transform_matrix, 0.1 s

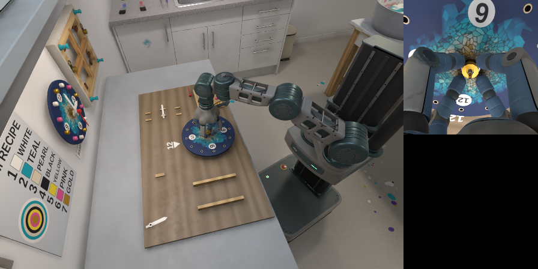R 480 -275 65, 1 0 -100, 78 63 1, 30, tips 0 -24 158, 24 0 158, 0 24 158, -24 0 158. Base. Camera 786 300 839, -27 -57 -77, -87 50 -6
matrix: -0.632 0.775 0.008 0.480 0.775 0.632 0.004 -0.275 -0.002 0.008 -1.000 0.065; gripper: 0.030; thumb: 0.000 -0.024 0.158; index: 0.024 0.000 0.158; middle: 0.000 0.024 0.158; ring: -0.024 0.000 0.158
base: 0.000 0.000 0.000

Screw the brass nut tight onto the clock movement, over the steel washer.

matrix: -0.928 0.372 0.002 0.480 0.372 0.928 0.003 -0.275 -0.001 0.004 -1.000 0.065; gripper: 0.029; thumb: 0.000 -0.025 0.158; index: 0.024 0.000 0.157; middle: 0.000 0.025 0.158; ring: -0.023 0.000 0.158
